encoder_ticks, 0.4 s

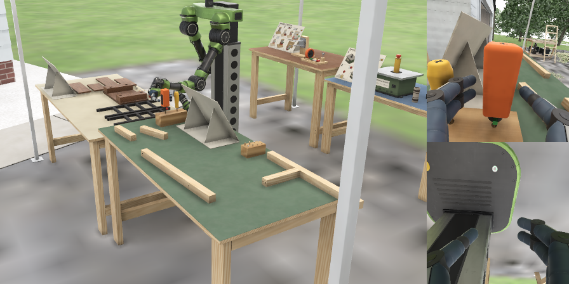R joints 2 -34 98 39 -93 78, 109 -154 523, -35 1 -94, 14 -99 -6, 59, tips 0 -39 145, 12 38 146, -12 37 146. L joints 10 31 75 -66 -46 158, 700 546 960, -3 99 -14, 100 3 0, 66, tips 0 42 146, 12 -41 147, -12 -41 147. Torso joints 500. Base. Camera 1940 3041 1815, -50 -78 -38, -84 54 0
2075,1663,3167,2489,992,2937,59,0,-39,145,12,38,146,-12,37,146,2166,2396,2896,1300,1527,3841,66,0,42,146,12,-41,147,-12,-41,147,500,0,0,2048

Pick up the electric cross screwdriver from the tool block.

2076,1663,3167,2488,992,2937,60,0,-38,145,12,38,146,-12,38,146,2167,2396,2897,1301,1528,3840,56,0,37,146,12,-37,147,-12,-37,147,500,0,0,2048
